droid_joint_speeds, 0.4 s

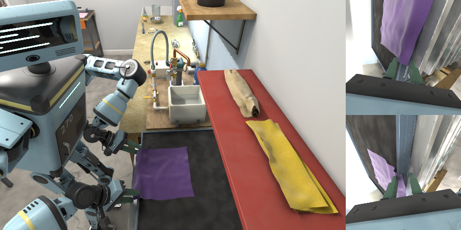R joints 74 81 -83 137 -140 40 -48, 410 -260 9, 61 37 -70, -59 -37 -71, 30. L joints 113 -12 -119 116 49 -103 53, 375 -43 17, 80 12 -58, -58 -8 -81, 30. Torso joints 485. Base. Camera 590 -599 746, -6 74 -67, 100 9 0

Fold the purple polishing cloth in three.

[0.05, -0.01, 0.04, 0.00, 0.11, 0.04, -0.06, 0.73, 0.04, 0.03, 0.02, 0.01, 0.02, 0.03, -0.03, 0.72, 0.000, 0.000, 0.000, 0.000]
